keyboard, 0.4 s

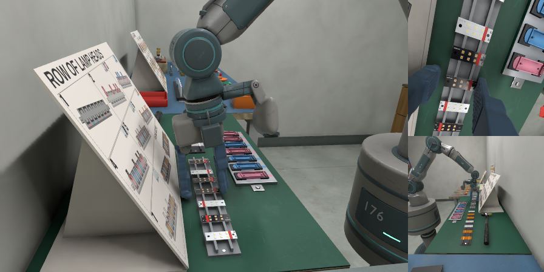R 36 287 499, 20 98 3, 97 -21 14, 54. Base. Camera 310, 1 35 94, 100 -2 0

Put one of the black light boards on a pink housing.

> r1 x10
